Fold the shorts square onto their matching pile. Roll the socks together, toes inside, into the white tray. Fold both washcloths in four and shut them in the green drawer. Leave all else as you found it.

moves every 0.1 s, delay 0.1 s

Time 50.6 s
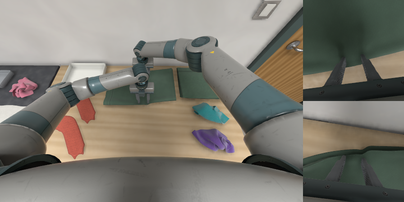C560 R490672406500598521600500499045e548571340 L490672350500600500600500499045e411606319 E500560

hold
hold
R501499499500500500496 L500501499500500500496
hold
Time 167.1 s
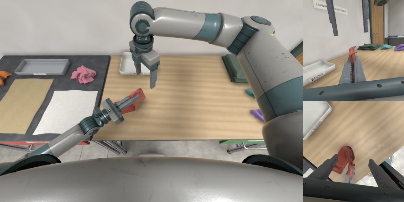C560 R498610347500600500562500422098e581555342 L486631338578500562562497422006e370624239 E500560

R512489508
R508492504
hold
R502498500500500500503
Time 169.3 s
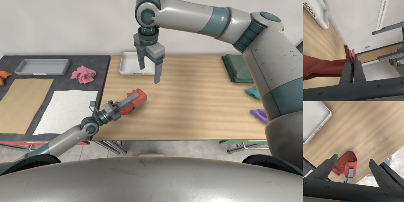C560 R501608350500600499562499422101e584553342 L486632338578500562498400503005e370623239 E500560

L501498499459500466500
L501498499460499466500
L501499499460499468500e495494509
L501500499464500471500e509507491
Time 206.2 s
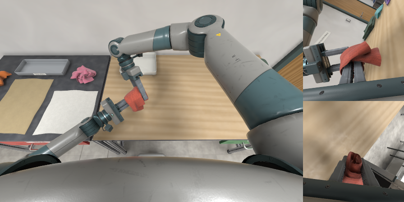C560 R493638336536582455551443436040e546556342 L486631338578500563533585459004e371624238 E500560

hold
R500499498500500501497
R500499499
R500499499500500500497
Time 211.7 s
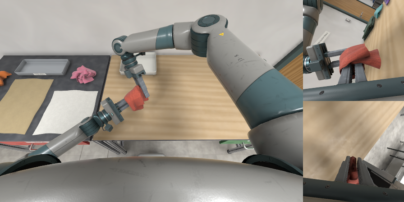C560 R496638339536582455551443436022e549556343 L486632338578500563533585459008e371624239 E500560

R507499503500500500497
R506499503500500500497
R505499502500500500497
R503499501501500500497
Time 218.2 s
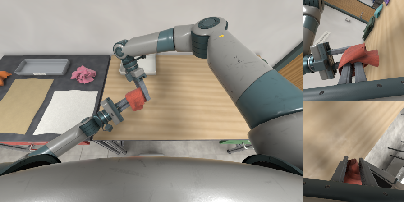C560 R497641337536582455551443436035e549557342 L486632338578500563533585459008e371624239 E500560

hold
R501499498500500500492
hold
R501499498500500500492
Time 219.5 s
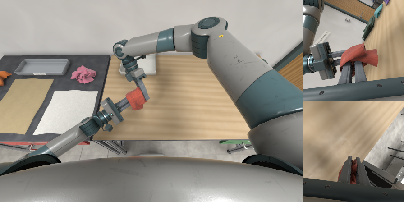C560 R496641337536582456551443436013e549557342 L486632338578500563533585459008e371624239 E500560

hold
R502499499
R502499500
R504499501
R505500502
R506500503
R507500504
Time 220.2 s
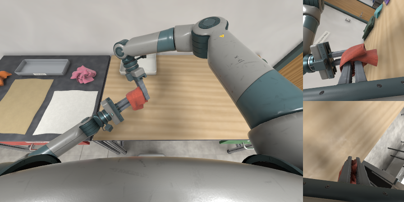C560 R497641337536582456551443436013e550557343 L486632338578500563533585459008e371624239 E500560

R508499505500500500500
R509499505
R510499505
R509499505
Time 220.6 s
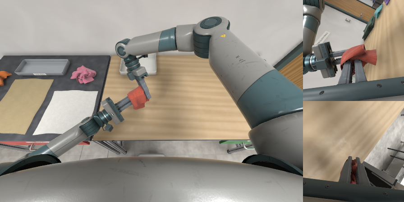C560 R500641339536582456551443436012e552557343 L486632338578500563533585459008e371624239 E500560

R509499505
R508499505
R507499504
R506499503
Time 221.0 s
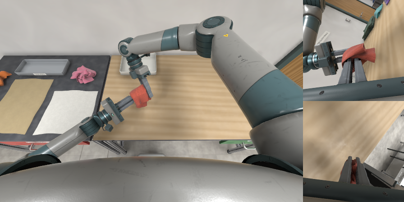C560 R502641341536582456551443436012e553557343 L486632338578500563533585459008e371624239 E500560

R505499502
hold
hold
R502499500
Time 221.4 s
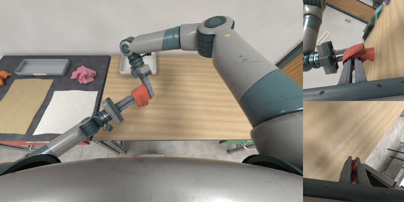C560 R503641342536582456551443436012e554557343 L486632338578500563533585459008e371624239 E500560

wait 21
R502499500
R503499501
R505499502
R507499504
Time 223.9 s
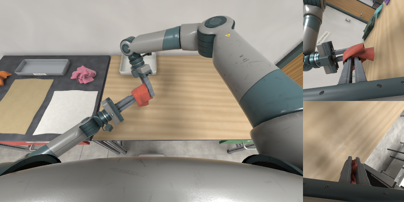C560 R504641343536582456551443436012e555557343 L486632338578500563533585459008e371624239 E500560

R509499505
R510499506
R511499507
R512499508
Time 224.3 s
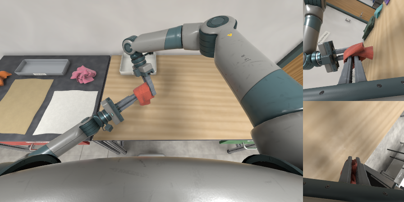C560 R507641345536582456551443436012e557557343 L486632338578500563533585459007e371624239 E500560

R512499509
R512499509
R512499508
R512499507
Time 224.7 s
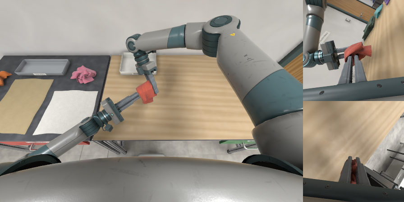C560 R510641348536582455551443436012e559556343 L486632338578500563533585459007e371624239 E500560

R510499506
R509499505
R507499504
R505499503
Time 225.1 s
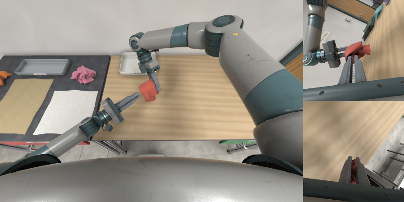C560 R513641350536582456551443436012e561556343 L486632338578500563533585459007e371624238 E500560

R503499501
hold
hold
R502499500
R503498501501500501500e499496501
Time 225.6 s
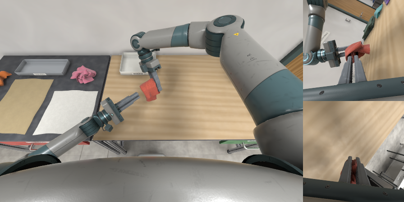C560 R514641351536582456551443436012e561556343 L486632338578500563533585459007e371624238 E500560

R505497503502500501500
R506496505503499501500
R507495507504499502500
R507495508505499502500
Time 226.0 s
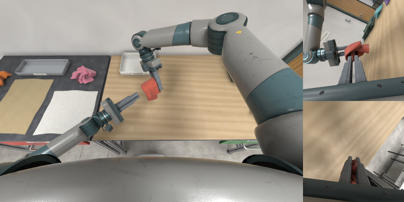C560 R516640353535584458552445435012e563554344 L486632338578500563533585459007e371624238 E500560

R506495508505500503500
R506495509506500503500
R505496510506500503500
R503497510506500502500
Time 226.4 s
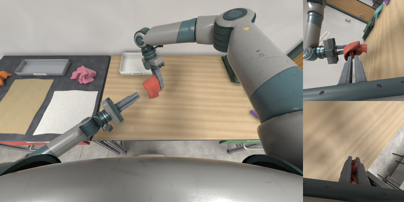C560 R518639356533587464554451431012e567551344 L486632338578500563533585459007e371624238 E500560

R502498511507500502500
R501499512509501502500
R500499513511501503500
R500499514513502503500
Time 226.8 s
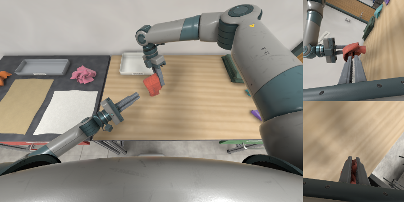C560 R518639361531591472554459427012e569549344 L486632338578500563533585459007e371624238 E500560

R499499516514503504500
R499500517515504504500
R499500519517505504500
R498500519518505504500e511490499
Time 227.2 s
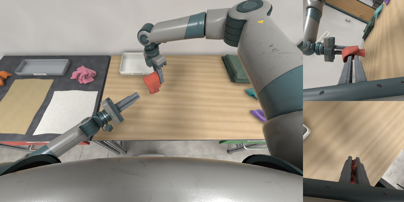C560 R517639367526596487552475419012e573546343 L486632338578500563533585459007e371624238 E500560

R498500520519506505492e511490499
R498500521520507506500e511492499
R498500521520508507500e514493498
R497500521520508508500
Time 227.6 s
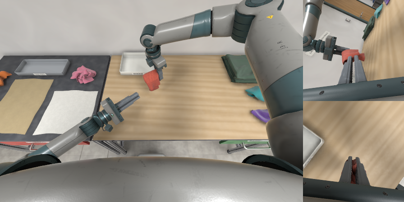C560 R516639374521598508546497412011e577542343 L486631338578500563533585459007e371624239 E500560

R497500521520508508500
R497500521521509509500
R497500521521509509500
R497500521520509510500
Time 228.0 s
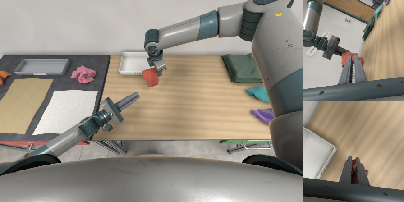C560 R515639382513595529536522410010e582542342 L486631338578500563533585459007e370624239 E500560

R497501521519509510500e514518497 Le500499502
R497501519519508511500e518535495
R497501518518508511500e522557491
R497500518518508511500e525573485
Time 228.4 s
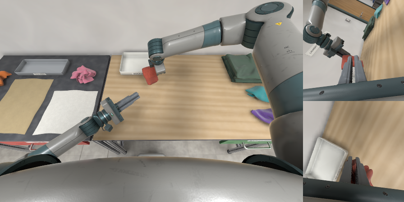C560 R514640389506588548524545414010e588553341 L486632338578500563533585459007e371624238 E500560

R499500517517508510500e520575482
R500499516516508509500e514570480
R500499514514507509500e509560480
R499500512512506508500e506551481
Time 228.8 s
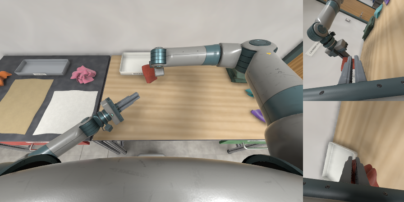C560 R513641394502579562510561422010e593576335 L486632338578500563533585459007e370624239 E500560

R500500510511505507500e503542483
R500500508509504506500e501535485
R500499505507503504500e500527488
R500499503505502503500e499520491
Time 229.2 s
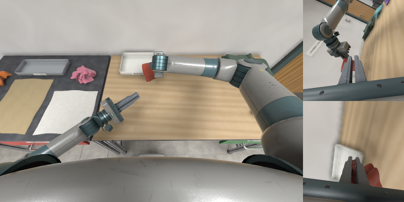C560 R512641398500572570501570428010e595588329 L486632338578500563533585459007e370624239 E500560

hold
hold
hold
hold
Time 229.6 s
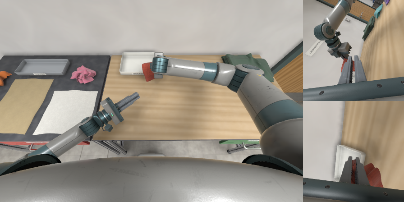C560 R512641398500570571500571430010e594591328 L486632338578500563533585459007e370624239 E500560

R501499500
hold
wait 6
R499499502e497505498
R498499505e494509497
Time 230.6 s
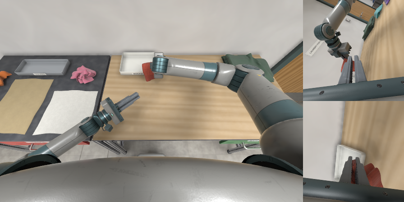C560 R512641399500570571500571430010e594591328 L486632338578500563533585459007e370624239 E500560

R495500511e489514496
R493500517502500500500e485518495
R491501522503500500500e481520495
R489500525e478519495
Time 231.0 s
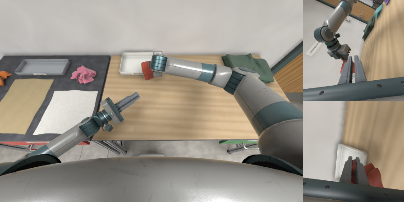C560 R510641403500570571500571430010e590596327 L486632338578500563533585459007e370624239 E500560

R489501526503501501500e476518495
R489501526503501501500e475517495
R490502527e474516495
R491502529503500500500e472515496
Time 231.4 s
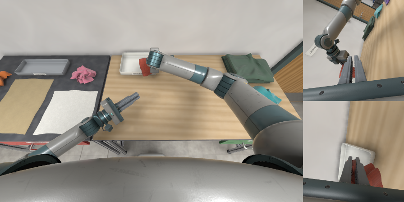C560 R506642412500569573500573431010e581602325 L486632338578500563533585459007e371624239 E500560

R490503532e470512497
R489504535503500500500
R489505538
R488506539503500501500
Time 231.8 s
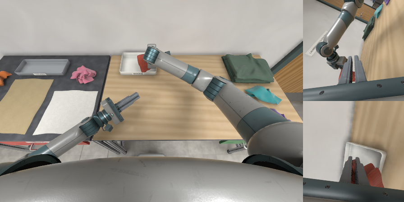C560 R503644424500567574500574433010e571604326 L486632338578500563533585459007e371624239 E500560

R488506540503500501500
R488506539e465483511
R489506538
R491507535502500500500
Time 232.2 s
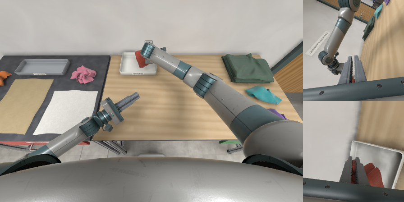C560 R499647438500566575500575434010e559599329 L486632338578500563533585459007e371624238 E500560

R492507531
R493508526503500501500
R495507520
R497508513
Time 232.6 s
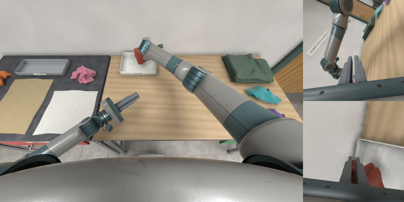C560 R496650449500565576500576435010e547594331 L486632337578500563533585459007e371624238 E500560

R500507507501500500500
R500508502
R501509499
R500509497
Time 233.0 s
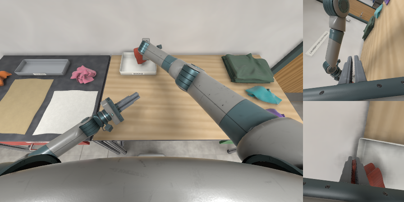C560 R495653452500564577500577436010e542592330 L486632337578500563533585459007e371624238 E500560

R501509497
R502509497
R502508496
R502508494
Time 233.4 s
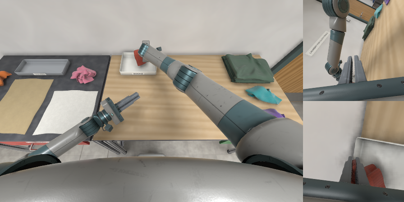C560 R495657451500564577500577436010e540593329 L486632337578500563533585459007e371624239 E500560

R501507492
R501507490
R501507488
R502506487
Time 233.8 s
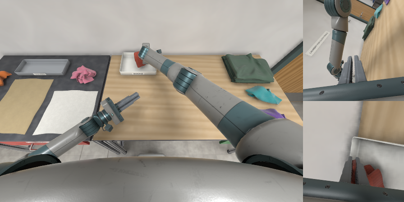C560 R495660449500564577500577436010e542597328 L486632337578500563533585459007e371624239 E500560

R501505486e511508497
R501505486e510508497
R501505487
R501505487
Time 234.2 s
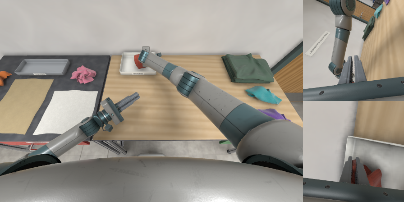C560 R495663445500564577500577436010e547600327 L486632338578500563533585459007e371624238 E500560

R501505488
R502505488
R501505488
R501505488
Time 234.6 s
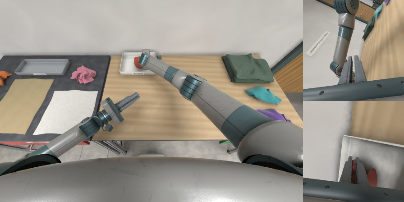C560 R495665441500564577500577436010e550604325 L486632338578500563533585459007e371624238 E500560

R500505488
R501505488
R501503489e502511493
R501502490e501511492
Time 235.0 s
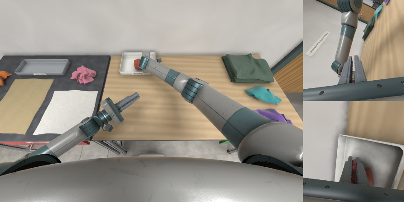C560 R495667437500564577500577436010e552607323 L486632338578500563533585459007e371624239 E500560

R501502492e499509494
R501501495
R501500497
hold
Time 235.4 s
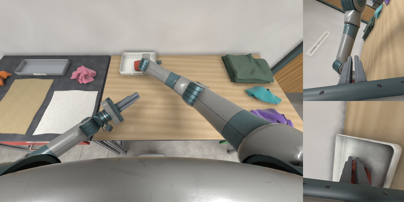C560 R495668435500564577500577436010e552609322 L486632338578500563533585459007e371624239 E500560

hold
hold
R501498500500500500506
R501497501500500500512
R501495502
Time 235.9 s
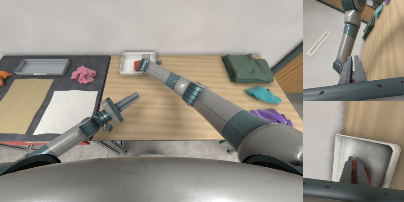C560 R495668435500564577500577436010e552609322 L486632338578500563533585459007e371624239 E500560

R501494503500500501520
R501494503
R501494502
R503495501
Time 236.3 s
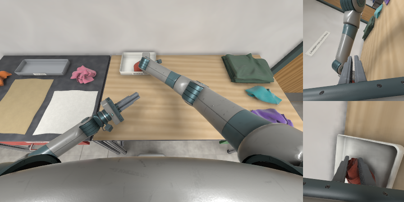C560 R495667436499564576500576436030e552608322 L486632338578500563533585459007e371624239 E500560

R505496500501500500503
R508497499
R510497499
R513497499500500500500
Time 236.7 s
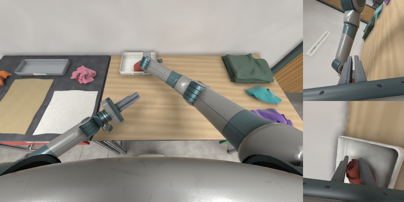C560 R497666436500564577500577436033e554609322 L486632338578500563533585459007e371624239 E500560

R515498499
R516499499
R515498499
R514498499
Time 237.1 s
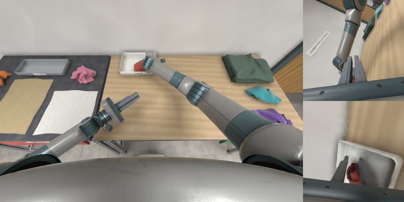C560 R502666436500564577500577436033e558610322 L486632338578500563533585459007e371624239 E500560

R512497499
R508495497
R507492495499500500500
R506488492498500499500
